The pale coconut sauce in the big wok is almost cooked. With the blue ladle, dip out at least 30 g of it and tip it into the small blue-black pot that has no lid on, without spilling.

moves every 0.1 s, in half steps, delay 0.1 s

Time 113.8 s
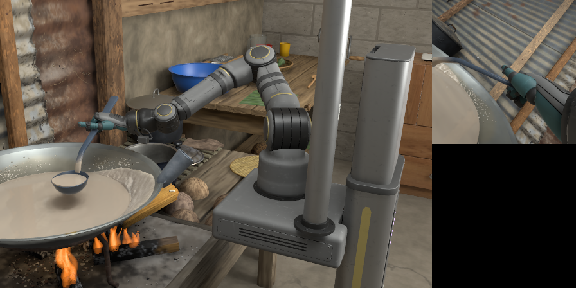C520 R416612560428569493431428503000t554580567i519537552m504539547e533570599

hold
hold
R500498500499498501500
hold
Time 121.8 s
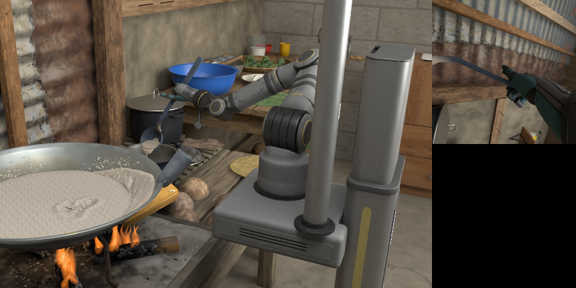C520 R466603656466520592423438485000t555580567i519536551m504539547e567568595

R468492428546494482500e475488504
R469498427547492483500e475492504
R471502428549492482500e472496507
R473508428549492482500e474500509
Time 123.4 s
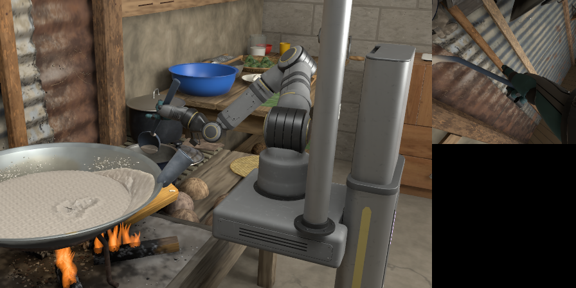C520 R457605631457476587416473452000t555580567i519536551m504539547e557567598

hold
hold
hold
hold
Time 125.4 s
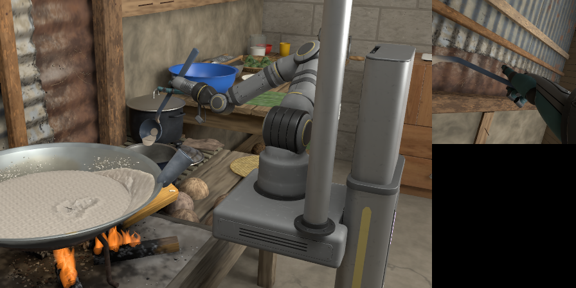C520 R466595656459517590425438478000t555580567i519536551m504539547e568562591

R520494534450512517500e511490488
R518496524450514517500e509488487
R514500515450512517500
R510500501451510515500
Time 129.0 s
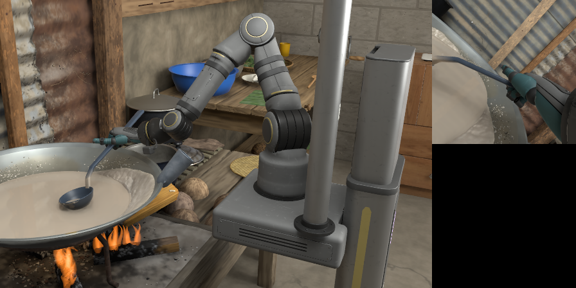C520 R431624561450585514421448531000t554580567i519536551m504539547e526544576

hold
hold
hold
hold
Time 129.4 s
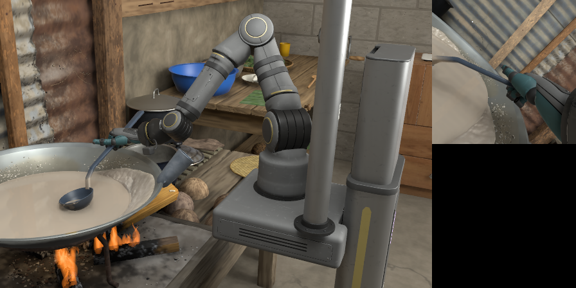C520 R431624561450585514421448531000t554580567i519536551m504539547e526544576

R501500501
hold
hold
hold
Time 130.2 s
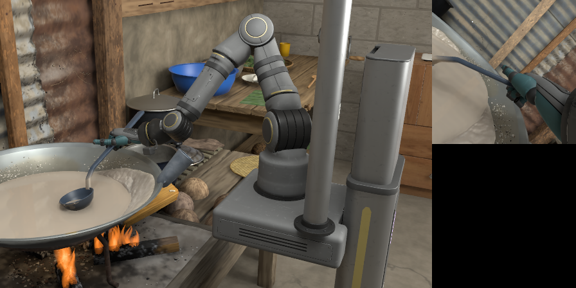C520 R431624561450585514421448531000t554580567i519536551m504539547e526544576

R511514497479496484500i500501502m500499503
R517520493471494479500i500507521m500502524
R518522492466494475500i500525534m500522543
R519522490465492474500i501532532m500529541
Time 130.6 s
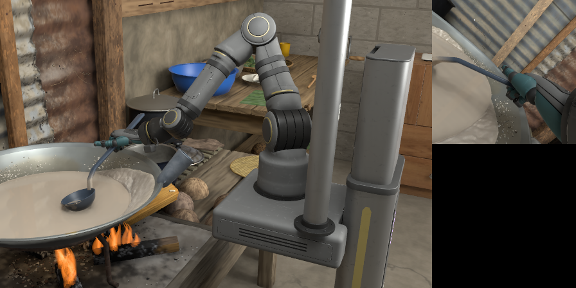C520 R433627559457590503416459535000t554580567i519540570m504538568e529543576

R519524490465492474500i501533519
R519524490463494475500i502524506m500515508
R519524490463494475500i502516501m500510502
R519524490463494472500i501503500
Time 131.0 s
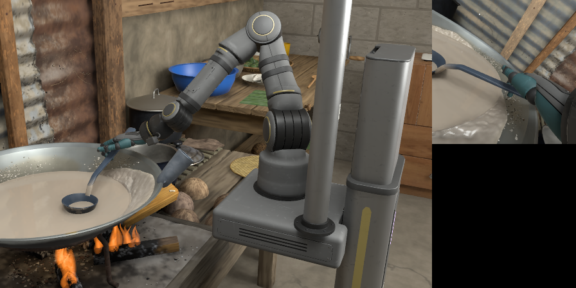C520 R436630557468594487411475537000t554580567i520574589m504565593e531542575

R519524490465494474500i499494499
R512516492474494482500i499490499
hold
hold
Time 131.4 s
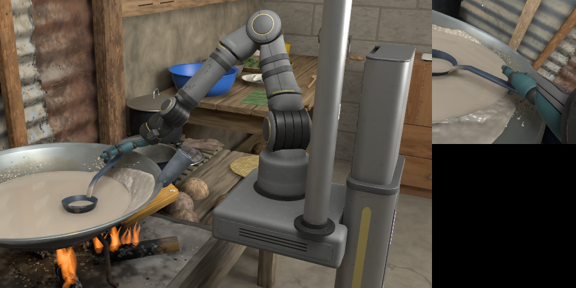C520 R439634555481593469407493537000t554580567i520569588m504571593e531541574

R497500500
R492500503
R486498506
R481492510
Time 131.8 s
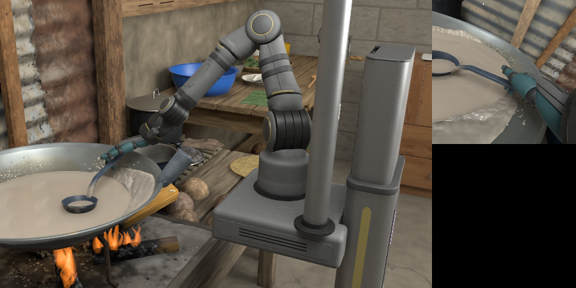C520 R439634555482593468407494537000t554580567i520568588m504571593e530541573

R478480510
R479458508
R483434507
R490410505
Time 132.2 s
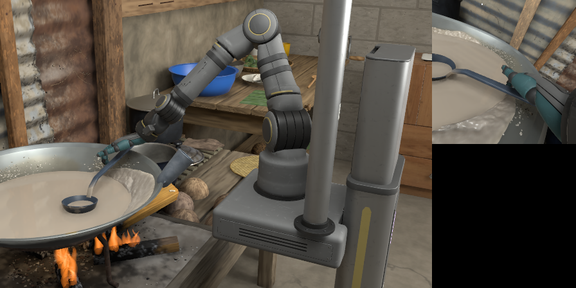C520 R436631557482593468407494537000t554580567i520568588m504571593e529538567

R496392502
R500374500
R503364497
R504362498
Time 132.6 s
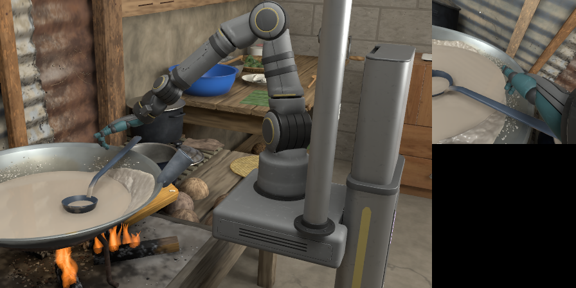C520 R435612557481593468407494537000t554580567i520568588m504571593e534531548

R504372498
R503402500
R501432501
hold
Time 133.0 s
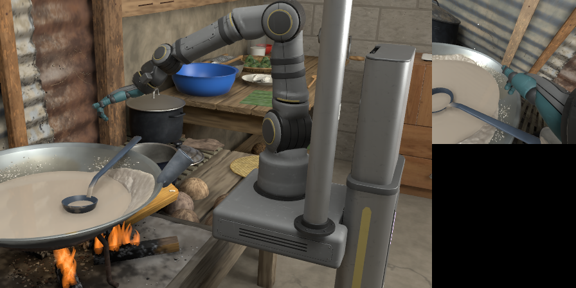C520 R435596556481593468407494537000t554580567i520568588m504571593e539530537

hold
hold
hold
hold
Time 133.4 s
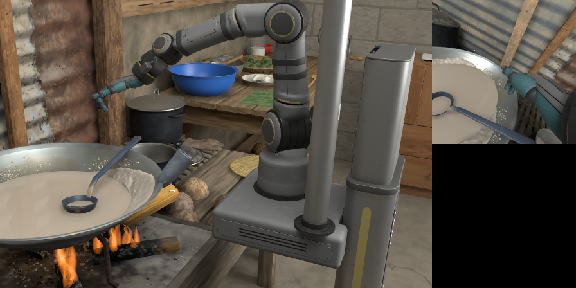C520 R436594557481593468407494537000t554580567i520568588m504571593e539530537

hold
hold
hold
hold
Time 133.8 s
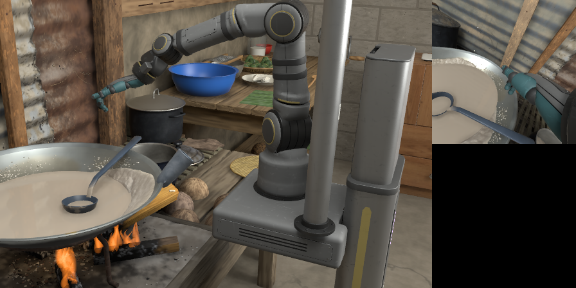C520 R436594557481593468407494537000t554580567i520568588m504571593e539530537

hold
hold
hold
hold
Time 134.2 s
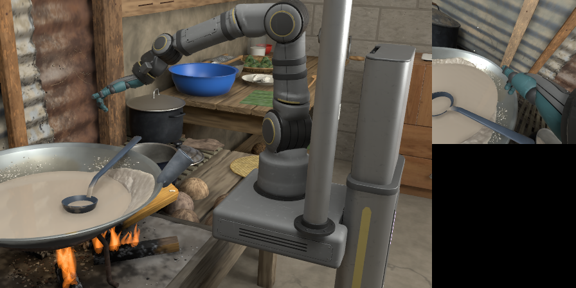C520 R436594557481593468407494537000t554580567i520568588m504571593e539530537

hold
hold
hold
hold
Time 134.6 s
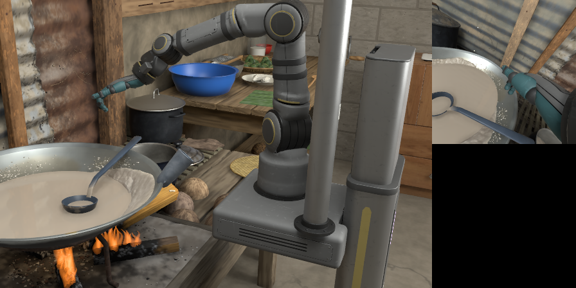C520 R436594557481593468407494537000t554580567i520568588m504571593e539530537

done
